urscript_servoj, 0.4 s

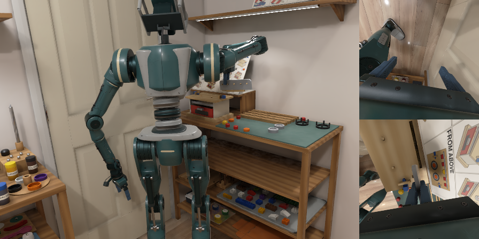R joints 109 51 -111 86 -77 78 -16, 532 -300 1091, 9 7 -99, 75 -66 2, 8. L joints -10 35 -54 53 -131 11 148, 130 328 514, 14 -14 -98, 72 70 0, 110. Torso joints 490. Base. Camera -1325 -215 1387, 95 12 -28, 11 -99 -6
servoj([1.8955, 0.8905, -1.9452, 1.5055, -1.3479, 1.3555, -0.2815]) # right
rq_move(235) # right
servoj([-0.1746, 0.6120, -0.9397, 0.9227, -2.2804, 0.1848, 2.5780]) # left
rq_move(0) # left
set_torso([0.490])
set_base([0.000, 0.000, 0.0000])

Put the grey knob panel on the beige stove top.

servoj([1.7777, 0.5561, -1.8595, 1.1258, -1.2755, 1.3147, -0.3190]) # right
rq_move(255) # right
servoj([-0.1734, 0.6120, -0.9422, 0.9214, -2.2773, 0.1834, 2.5767]) # left
set_base([0.000, 0.000, 0.0001])
